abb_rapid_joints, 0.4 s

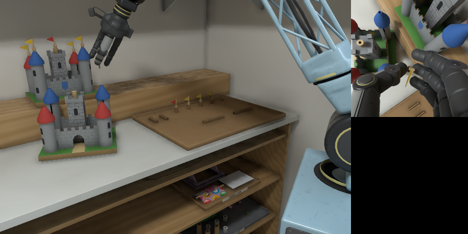R joints 1 28 -15 78 31 50 28, 908 -88 294, 50 17 -85, 53 -83 15, 8, tips 0 -16 175, 30 12 177, 0 15 179, -30 12 177. Torso joints 395. Camera 115 728 455, 47 -81 -34, -87 -50 -2
MoveAbsJ [0.6,27.8,-15.3,78.2,30.7,50.2,28.0], vmax, fine, tool0;
g_MoveTo 8.3;
Set_thumb [0.0,-16.1,175.3];
Set_index [30.3,11.9,176.9];
Set_middle [0.0,15.4,178.5];
Set_ring [-30.3,11.9,177.0];
Set_torso [395.1];

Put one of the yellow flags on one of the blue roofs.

MoveAbsJ [1.0,37.4,-8.3,61.7,31.0,60.9,18.5], vmax, fine, tool0;
g_MoveTo 0.0;
Set_thumb [0.0,-10.7,172.9];
Set_index [30.3,11.6,176.8];
Set_middle [0.0,8.2,176.2];
Set_ring [-30.3,11.6,176.8];
